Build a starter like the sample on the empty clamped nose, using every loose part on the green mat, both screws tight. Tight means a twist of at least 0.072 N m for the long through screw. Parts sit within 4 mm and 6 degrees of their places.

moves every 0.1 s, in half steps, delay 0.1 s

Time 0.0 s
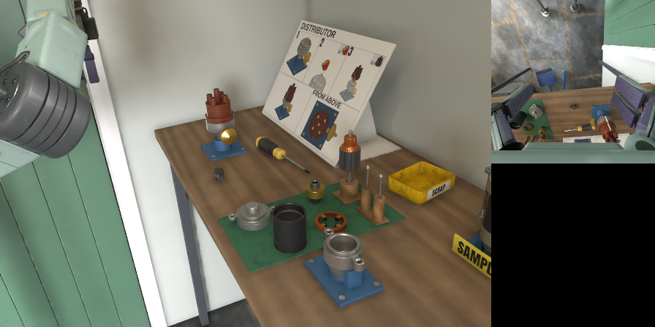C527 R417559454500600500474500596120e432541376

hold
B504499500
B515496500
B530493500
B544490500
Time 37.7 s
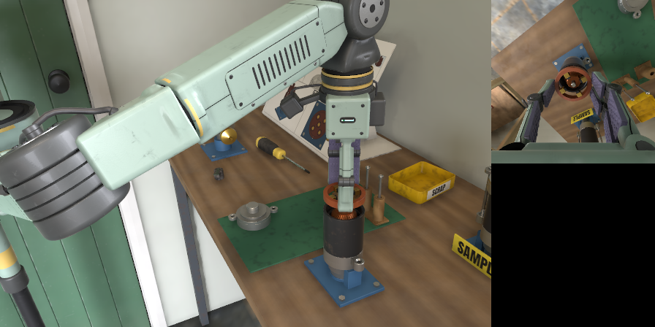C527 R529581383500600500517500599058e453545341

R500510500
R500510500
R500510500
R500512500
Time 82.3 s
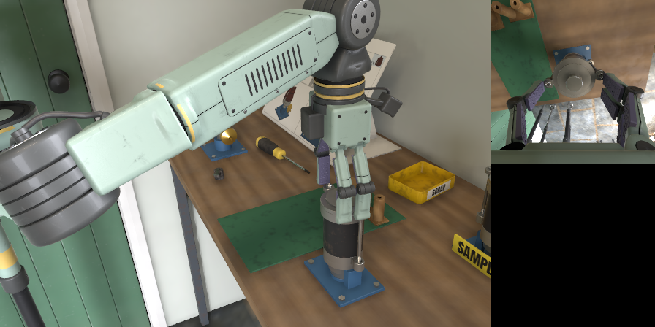C527 R525583382500600500521500402091e450545338

R525500489
R539500499
R529500509
R503500515
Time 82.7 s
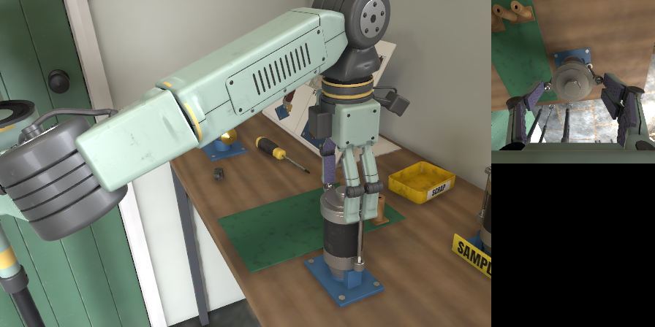C527 R529583383499600500522500403092e452545340

R475498509
R463498500
R476498488
R498498483
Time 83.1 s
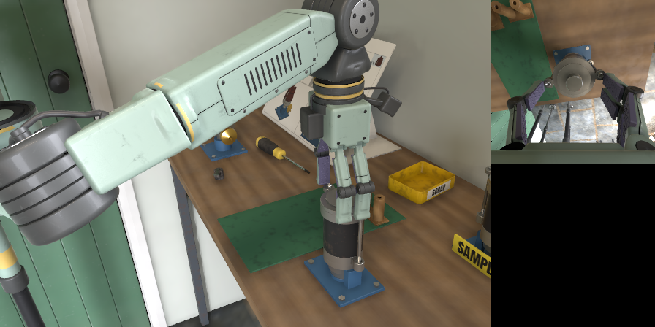C527 R525583383500600500521500402092e450545339

R523500489
R540500497
R532500503
R515502507
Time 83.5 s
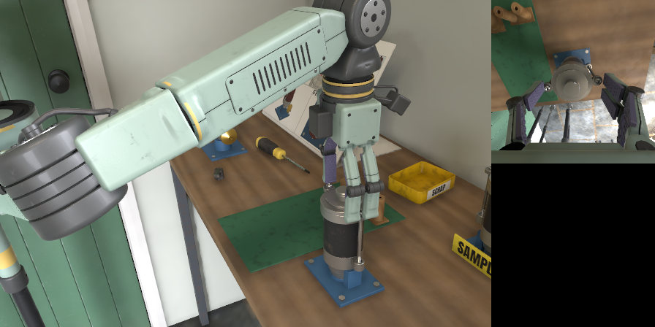C527 R529582382499600501522501402091e452545341

R504504509
hold
hold
hold
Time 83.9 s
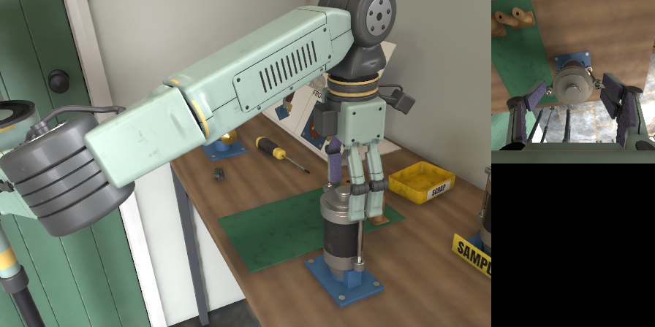C527 R530583383499600500521500402091e454545342

hold
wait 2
R502500500
hold
hold
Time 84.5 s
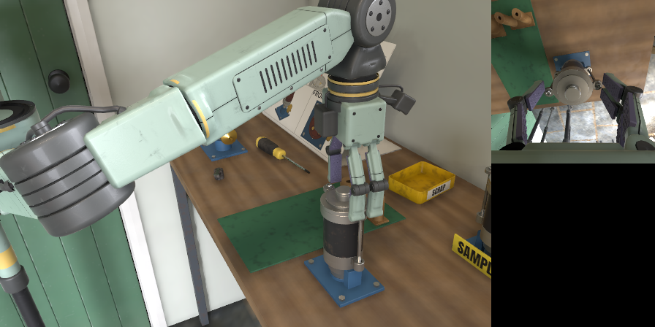C527 R530583383500600500521500402091e454545342

hold
R500486500500498500460
R499472504500496500460
R494462525500488500460
R491460549500476498464
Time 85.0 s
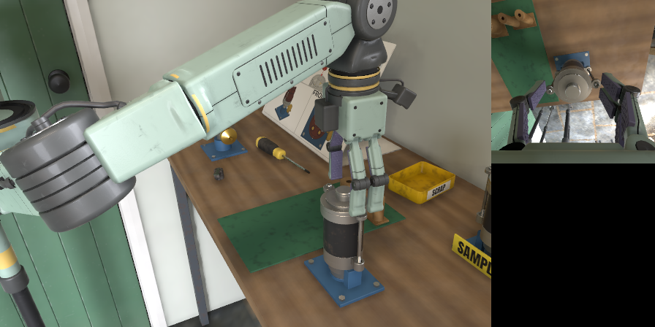C527 R530579384500600500523500403080e454543343

R490460573500466498500
R485466585500460498500
R483470593500456498500
R484474589500456498500
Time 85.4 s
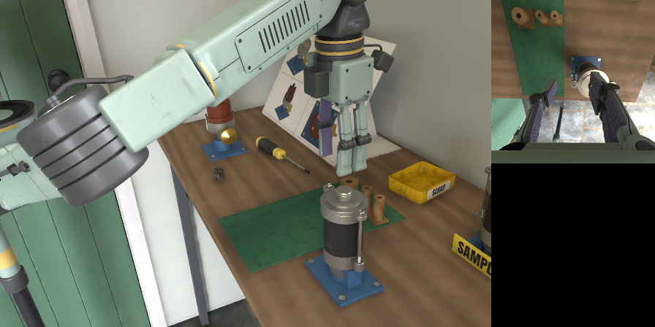C527 R528571400501600500547500412048e459540350

R486490591502456500500
R483510593502456500500
R484524591502456500500
R484528589502458498500e535522535
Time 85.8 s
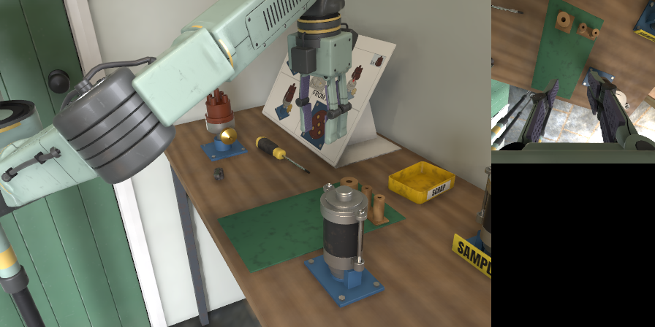C527 R524571419501600501573500432048e465540358

R484530589502458500500e536524539
R484530589502458500500e535518545
R484530591500456498500e534518549
R482530590500456498500
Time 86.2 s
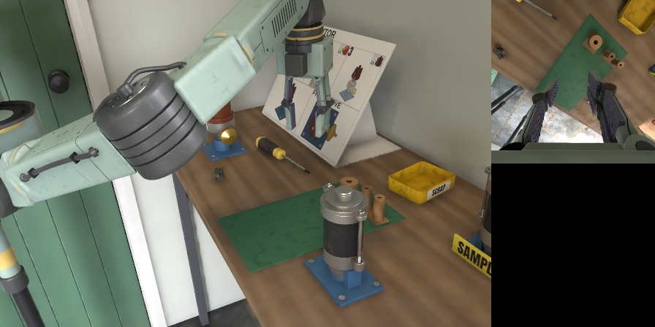C527 R521576436501600502589501454048e471544364

R482532590502458500500
R480534590502460500500
R481536586502462500500
R478538587502460500500
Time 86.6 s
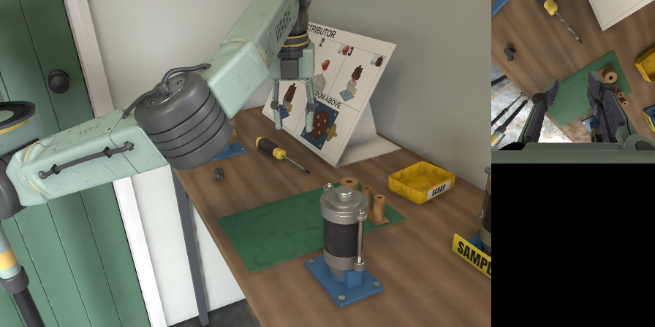C527 R517584457500600503599500487048e479549379

R478540587502460498500
R476540587502460498500
R477538583502462500500
R479538585502462500500
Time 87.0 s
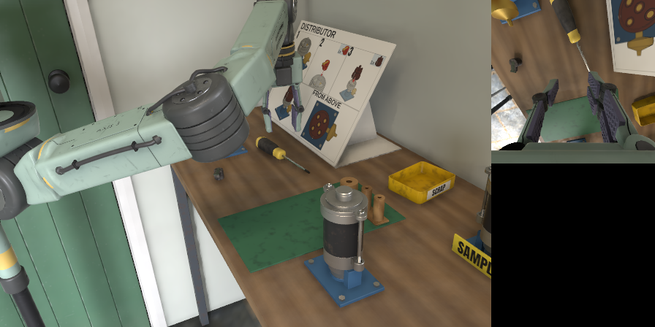C527 R512592475499600503599500516048e484553392

R478540587502460500500
R480538581502464500500
R480534571502468498500
R482532560502472498500
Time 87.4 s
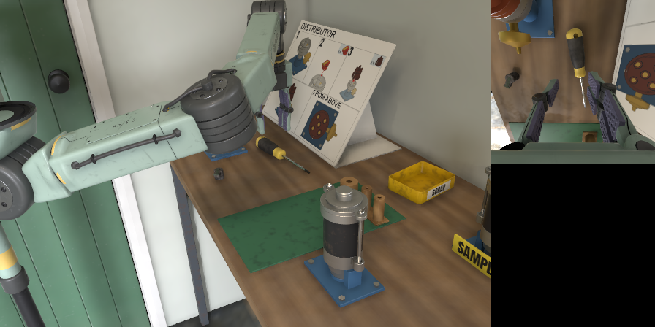C527 R508599491497600504592501540048e486557403

R489530539502482500500
R495532521502490500500
R500526510
R499516504
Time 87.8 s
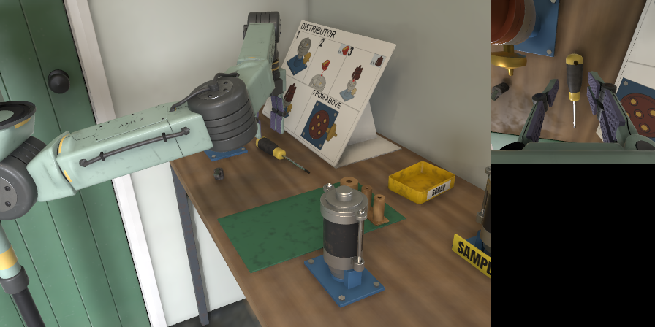C527 R505606500497600504585500553048e486560411

hold
hold
hold
R500514500
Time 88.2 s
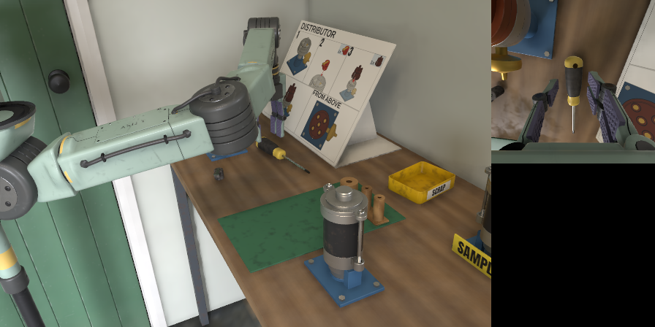C527 R505608501497600504585500553048e487561411

R500528502
R502538502
R502538500
R500528500
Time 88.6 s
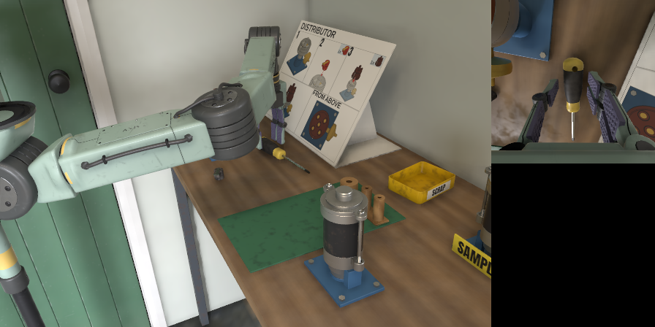C527 R505614501497600504585500553048e487564411

R500520500
hold
hold
R500500500500500500460
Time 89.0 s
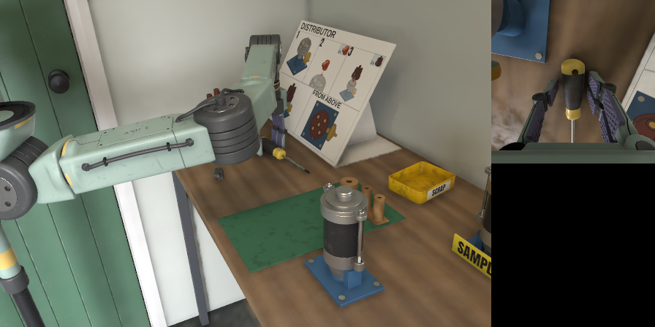C527 R505618501497600505585500553048e487566411

R500500500500500500460
R500500500500500500460
R500500500500500500460
R500500500500500500466
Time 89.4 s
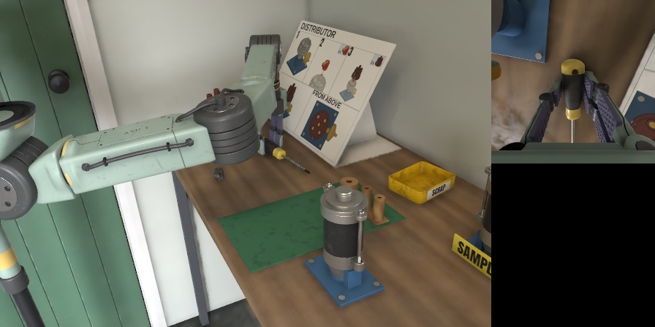C527 R505618501497600505585500553033e487566411

hold
hold
hold
hold
Re497478495
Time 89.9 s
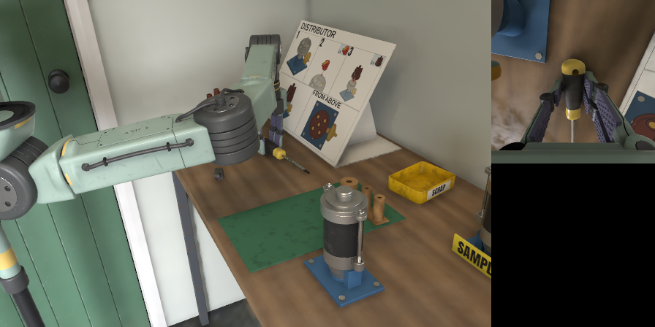C527 R505618501497600505585500553032e487566411

Re495462497
R500494500e494462499
R500482500e494472499
R500464498500504500500
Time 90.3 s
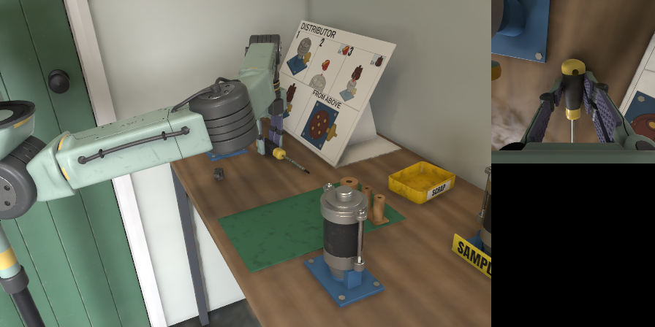C527 R505617501497600504585500553032e486559410

R501440494502512500500
R503426486505522503500
R504428474509538504500
R506432466513552505500
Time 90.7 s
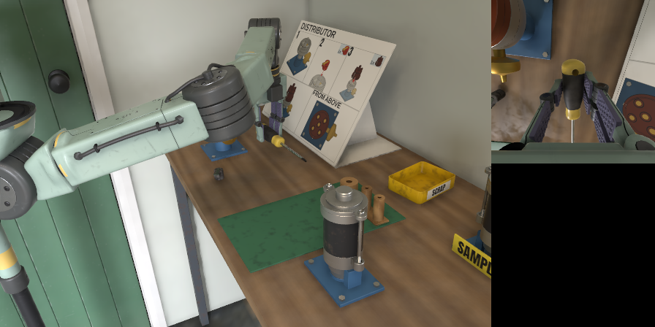C527 R506606500497600507589500546032e485554408

R508436465515556505500
R508438465516556504500
R508436465516558502500
R508436465516558500500e481476438
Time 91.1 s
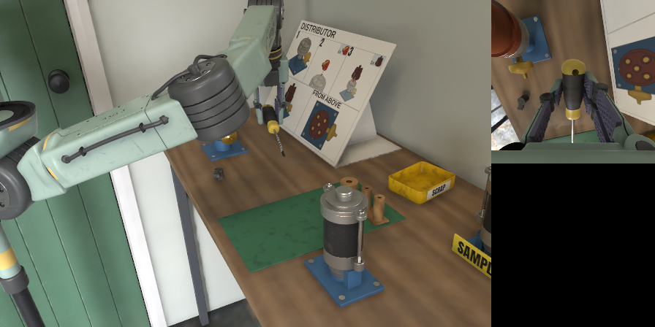C527 R507591492500598520600500502032e482546392

R508436465517556498500e486492444
R508438463515556497500e483488447
R508438463515558495500e484490453
R510438463514558491500e481488457
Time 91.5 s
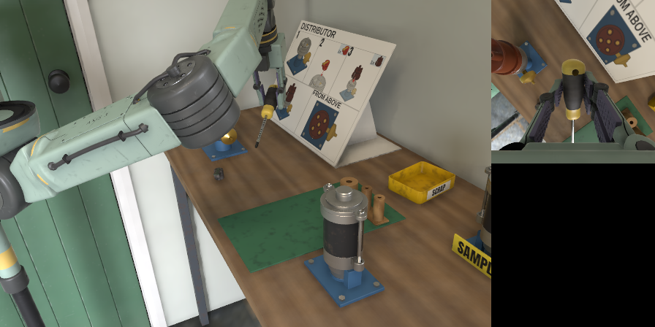C527 R509579485510595529594500466032e479544383

R513446462517554489500e466468449
R516458458522550484500
R518476455527542473500
R523492452530536466500
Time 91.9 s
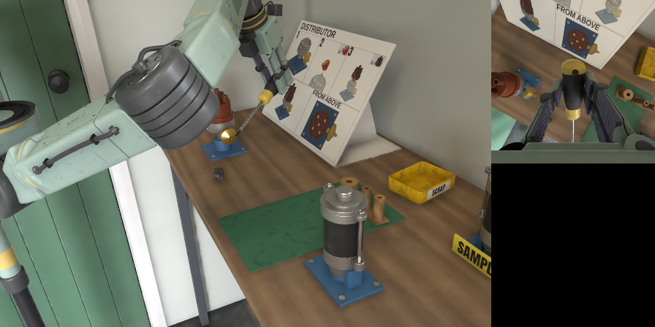C527 R511567476531589534573500432032e472539371

R526496450531534462500
R526496448530534460500
R524496448526532457500e461512444
R524496450522532456500
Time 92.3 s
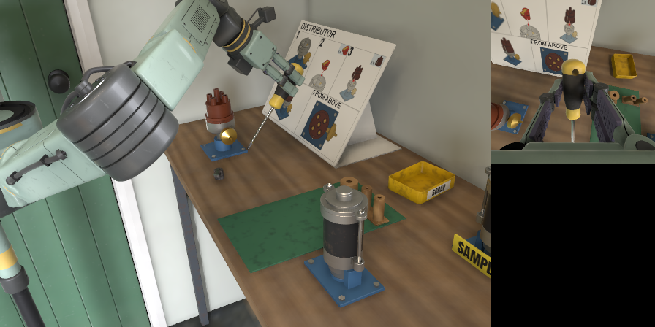C527 R517566465566564539550500414032e460540352

R524496448521534453500
R524494448519534453500
R524494448515534452500
R521492445513530454500
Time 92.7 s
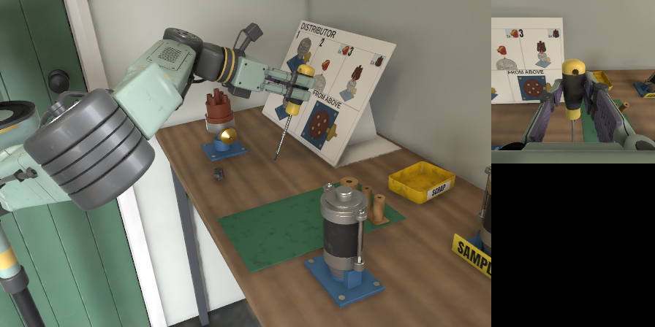C527 R522565454591532527528500404032e459544347

R515484442509518461500e490518481
R511478435506502473500e453522444
R507470426504484484500e402530406
R504464419501470494500e361538389
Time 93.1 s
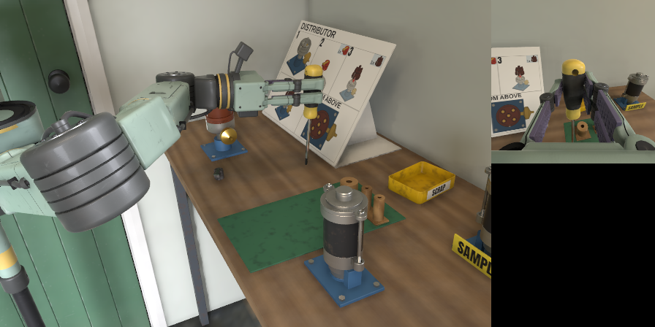C527 R525562441598507520520500402032e449549336

R500460418501464496500e344536401
R500458418501462496500e345526426
R500460418501462496500e353508450
R498460418501462496500e372482477
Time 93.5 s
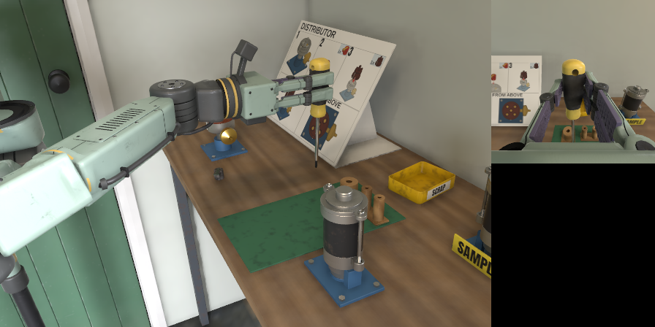C527 R525554424590505544544500410032e418553320

R499458416501462496500
R499458416502462498500
R501456416503462497500e449448515
R500460420503464497500e479474510
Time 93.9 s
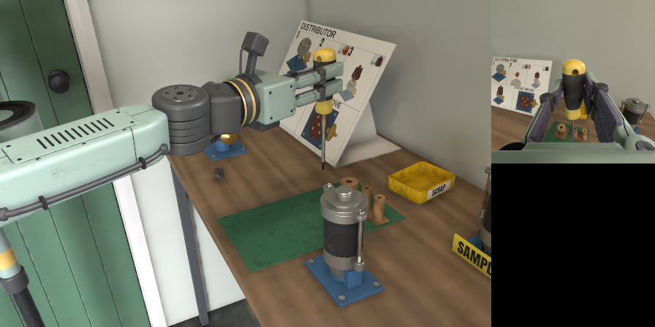C527 R525546406575503566566500425032e400543321

R500468426502468498500e502492502
R499478440502474498500e511504498
R500496463502484498500e513508497
R502512482502492500500
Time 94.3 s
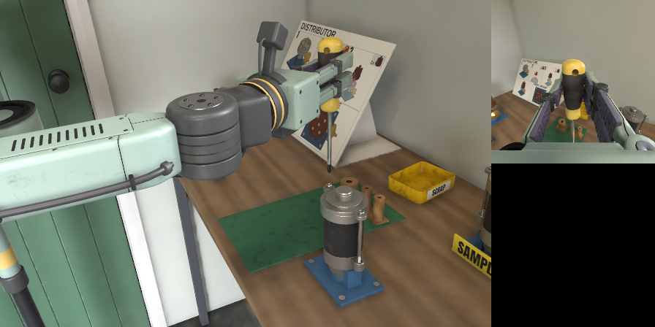C527 R524540392559501581581500441032e400543322

R502514492500496500500
R500512498e502498500
R500506500e500496502
Re500498502
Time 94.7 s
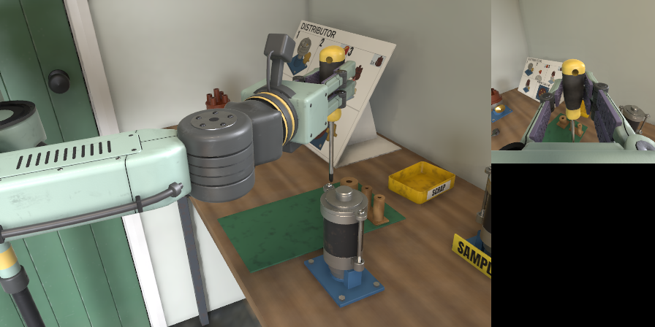C527 R525543391557501582582500443032e401543321

hold
hold
R498500502500500498500
R493502505
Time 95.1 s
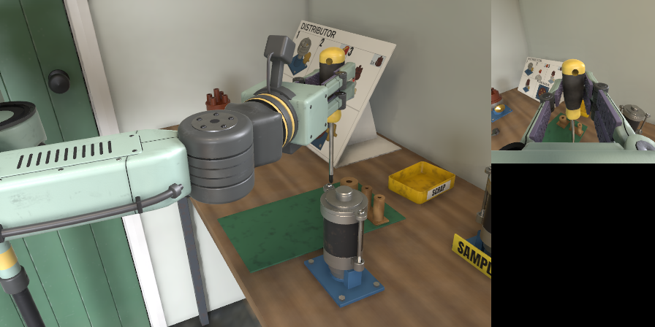C527 R525543391557501582582500443032e401543321

R493506503e494496501
R498508502e498494502
R500510500e500498500
R500512500
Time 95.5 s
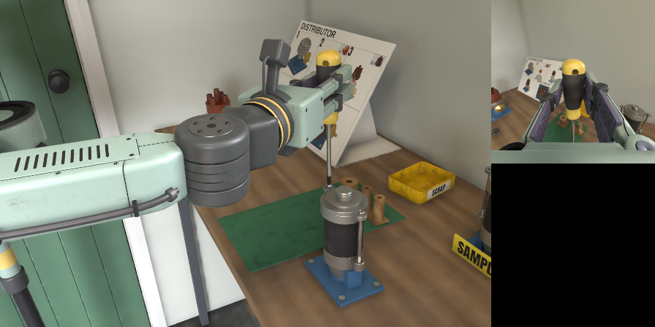C527 R524544391557500582582500443032e400543321

hold
hold
R502510500500500502500
hold
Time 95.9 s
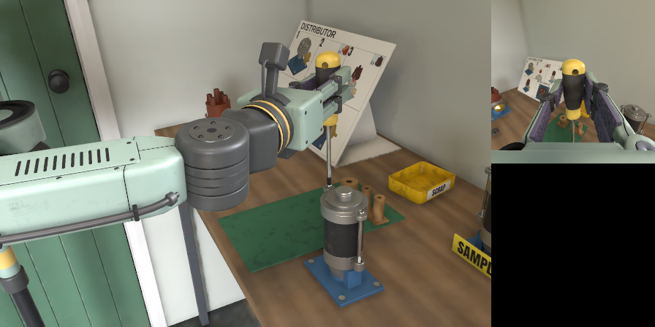C527 R523545391557499582582499443032e400543321

hold
R502510502500512502500
R501508504500526502500
R501508504500542502500e452500502
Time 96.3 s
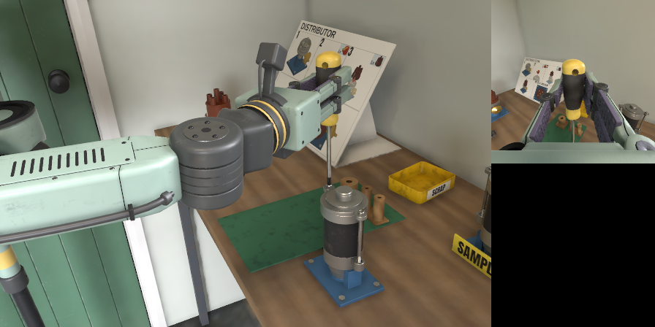C527 R523545391564499577577499436032e397544321

R503508505502552502500e454518496
R501508504502558502500
R499510504502558502500
R499512504501560504500
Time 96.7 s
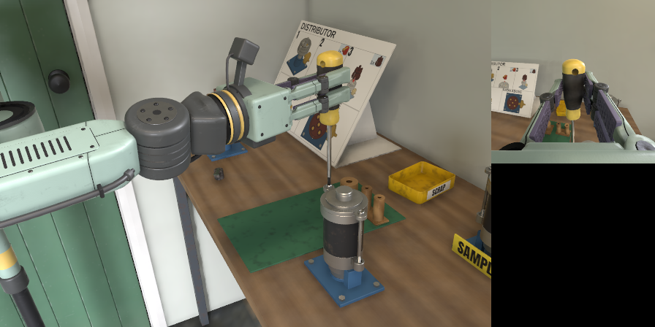C527 R524545392587499550550499413032e391548320

R501512504501558504500e579562487
R503512503503558503500e594512501
R503510503504556501500e603472515
R502508502504548501500
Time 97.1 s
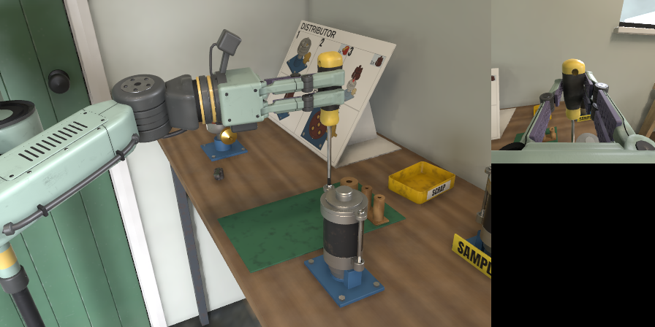C527 R523545393600500510510499400032e404560317

R502508500504536501500
R502508500504520501500
hold
hold
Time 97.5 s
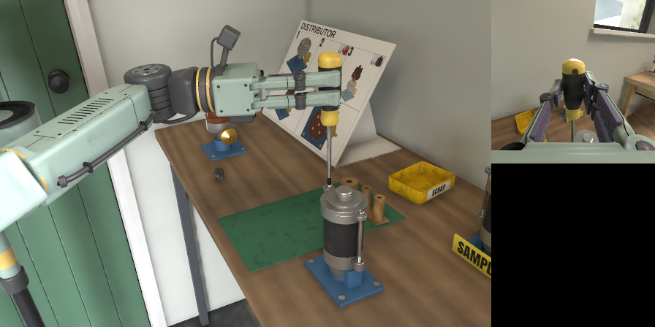C527 R523545393599499488488500401032e419553321

hold
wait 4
R502508502502510500500
R503508503502522500500
R505508503502534502500e576446546
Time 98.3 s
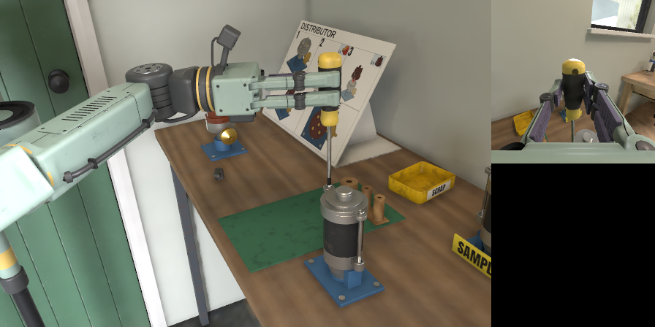C527 R523545393598499481481499402032e424550323

R505508503502542500500e592438564
R503508503502546500500e600444576
R503508503502548500500e597456579
R504508501504540501500e577470569
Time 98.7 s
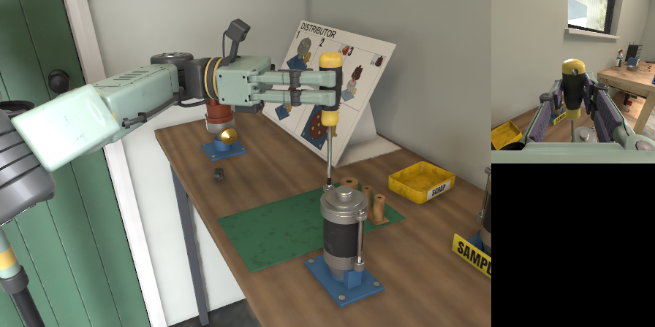C527 R524545394587500451451499413032e443538338

R502508500502530498500e550476552
R502508500e524486528
hold
R502508500504502501500
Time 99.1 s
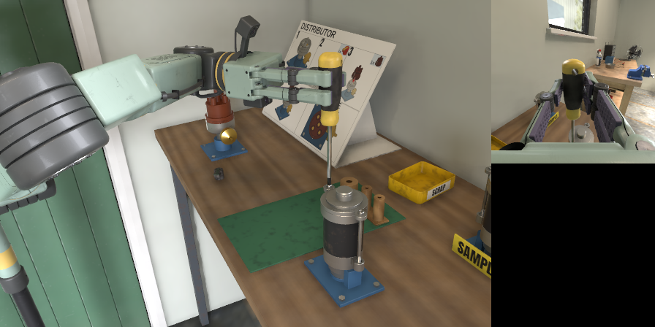C527 R524545394580499440440499420032e449534345

hold
R502508500502500500500
hold
R502506500
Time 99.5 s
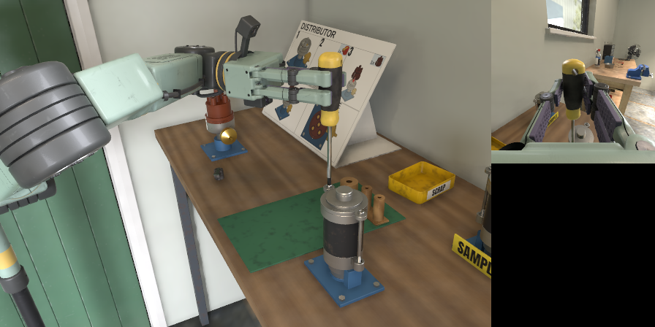C527 R524545394580499440440500420032e450534345

R502498500
R502490502502496500500
R490488506497484493500
R482492508495470487500e454522451
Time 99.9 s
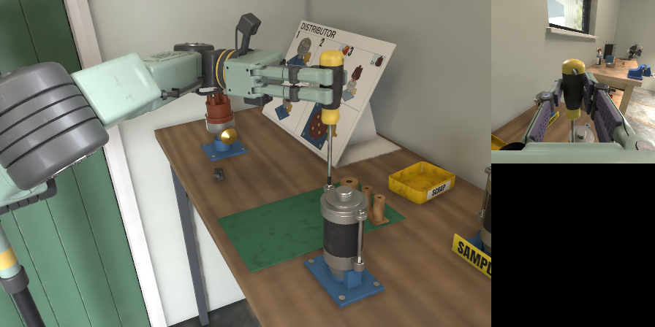C527 R523544394582498443443500418032e447534343

R485498501496450491500e409552412
R494500492499436496500e364580387
R494498488498428498500e334602391
R494498490498430498500e334608417
